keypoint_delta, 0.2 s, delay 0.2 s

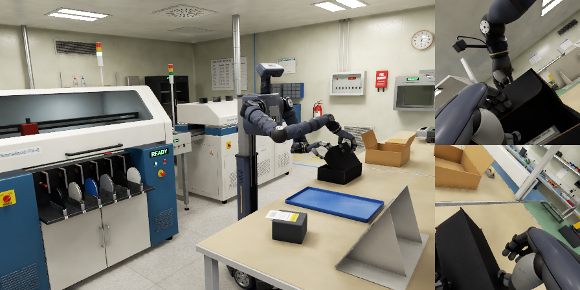R 740 404 1815, 8 99 7, 99 -7 -13, 25, tips 14 28 124, 21 68 125, 4 68 125, -13 68 122, -27 70 110. L 652 442 1885, 60 52 -61, -36 86 37, 45, tips 15 -17 124, 21 -76 125, 4 -76 125, -12 -78 121, -28 -79 109. Base. Camera 1428, -1 19 98, 100 3 0

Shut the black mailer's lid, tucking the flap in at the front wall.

R494499505496501501504501500t501497501r500499500l500500500 L501502497498504502503497499t500500500i500499500m500500501r500500500l500500500 B500500500
